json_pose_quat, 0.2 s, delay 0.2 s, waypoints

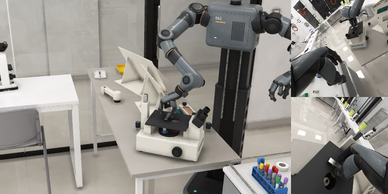R 612 -150 193, 2 2 -100, 16 -99 -1, 17, tips 16 29 123, 25 63 125, 6 63 124, -14 42 57. L 480 356 352, 0 -2 -100, -73 69 -1, 45, tips 17 -16 123, 26 -78 125, 6 -78 124, -13 -40 67. Base. Camera 2276 550 1059, -82 -41 -39, -45 89 2
{"right": {"position": [0.612, -0.150, 0.193], "rotation": [0.008, -0.997, -0.081, -0.009], "gripper": 0.017, "thumb": [0.016, 0.029, 0.123], "index": [0.025, 0.063, 0.125], "middle": [0.006, 0.063, 0.124], "ring": [-0.014, 0.042, 0.057]}, "left": {"position": [0.480, 0.356, 0.352], "rotation": [0.005, 0.395, -0.919, 0.007], "gripper": 0.045, "thumb": [0.017, -0.016, 0.123], "index": [0.026, -0.078, 0.125], "middle": [0.006, -0.078, 0.124], "ring": [-0.013, -0.040, 0.067]}, "base": [0.000, 0.000, 0.000]}

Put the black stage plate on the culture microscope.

{"right": {"position": [0.612, -0.152, 0.233], "rotation": [0.012, -0.997, -0.081, -0.008], "gripper": 0.026, "thumb": [0.016, 0.024, 0.123], "index": [0.026, 0.069, 0.125], "middle": [0.006, 0.069, 0.124], "ring": [-0.014, 0.041, 0.062]}, "left": {"position": [0.479, 0.356, 0.352], "rotation": [0.005, 0.397, -0.918, 0.010]}}
